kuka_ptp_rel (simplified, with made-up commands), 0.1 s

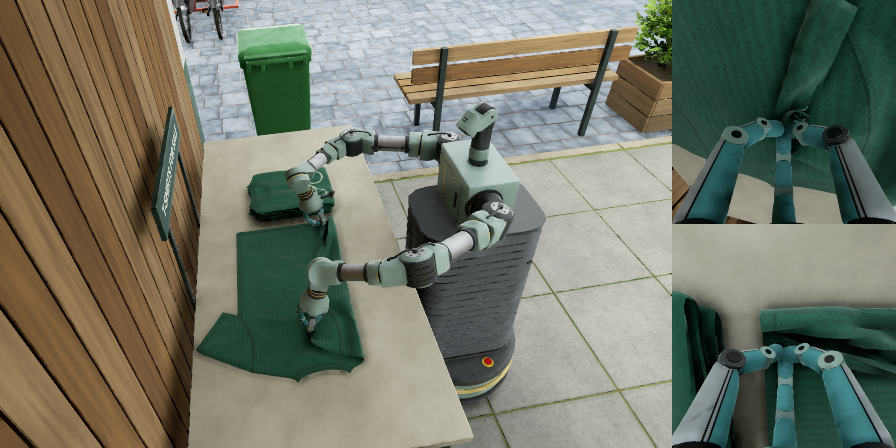R joints 91 24 -98 64 -115 120 121, 550 -185 828, -31 0 -95, 51 85 -16, 0, tips 0 -9 144, 4 3 142, -5 5 143. L joints 102 36 -118 68 -100 74 -149, 660 312 835, 23 0 -97, -90 -37 -21, 1, tips 0 9 144, 7 -5 143, -7 -5 143. Torso joints 257. Base. Camera 694 1316 2117, -10 -75 -65, -99 17 -4

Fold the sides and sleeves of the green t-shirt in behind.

R: PTP_REL {A1 -0.07, A2 -0.43, A3 -0.20, A4 -1.09, A5 0.03, A6 -0.01, A7 -0.68}
R: GRIP(20.4)
L: PTP_REL {A1 -0.20, A2 -0.17, A3 0.05, A4 -0.40, A5 0.09, A6 -0.07, A7 -0.19}
L: GRIP(19.9)
